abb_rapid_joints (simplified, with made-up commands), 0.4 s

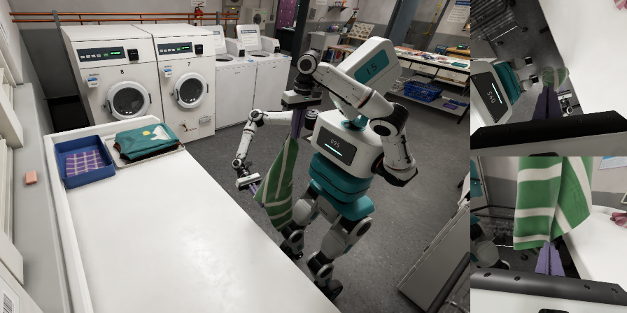R joints 73 52 -113 89 1 48 -125, 425 -78 866, -3 96 -26, 100 3 0, 2. L joints 143 -1 -106 50 -35 114 137, 398 3 1293, -5 0 -100, 99 -14 -5, 3. Torso joints 355. Base. Camera 987 590 1731, -41 -71 -57, -88 46 6
T_ROB_R: MoveAbsJ [73.4,52.4,-113.2,89.1,0.6,48.3,-124.9], v10, fine, tool0;
T_ROB_R: g_MoveTo 2.2;
T_ROB_L: MoveAbsJ [143.0,-1.2,-106.0,49.7,-35.5,113.9,136.9], v10, fine, tool0;
T_ROB_L: g_MoveTo 2.7;
Set_torso [354.8];
Set_base [0.0,0.0,0.0];

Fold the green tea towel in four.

T_ROB_R: MoveAbsJ [87.9,59.3,-119.4,93.2,-11.5,51.2,-111.3], v200, fine, tool0;
T_ROB_R: g_MoveTo 0.0;
T_ROB_L: MoveAbsJ [144.2,3.6,-106.6,58.3,-36.1,109.5,140.3], v100, fine, tool0;
T_ROB_L: g_MoveTo 2.1;
Set_base [0.1,0.0,0.0];
